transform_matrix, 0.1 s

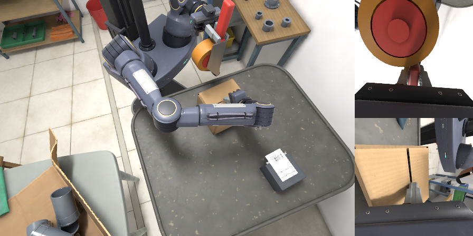R 478 -24 153, -66 30 -69, -63 29 72, 0. L 377 6 417, 91 -41 0, 41 91 -12, 22. Base. Camera 590 -448 867, -29 28 -91, 77 63 -5
right matrix: -0.423 -0.626 -0.655 0.478 -0.906 0.293 0.305 -0.024 0.001 0.723 -0.691 0.153; gripper: 0.000
left matrix: -0.045 0.406 0.913 0.377 -0.109 0.906 -0.409 0.006 -0.993 -0.118 0.003 0.417; gripper: 0.022
base: 0.000 0.000 0.000

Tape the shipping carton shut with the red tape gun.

right matrix: -0.418 -0.607 -0.676 0.477 -0.908 0.281 0.310 -0.023 0.002 0.743 -0.669 0.149
left matrix: -0.055 0.413 0.909 0.359 -0.124 0.901 -0.417 -0.041 -0.991 -0.135 0.002 0.394; gripper: 0.000
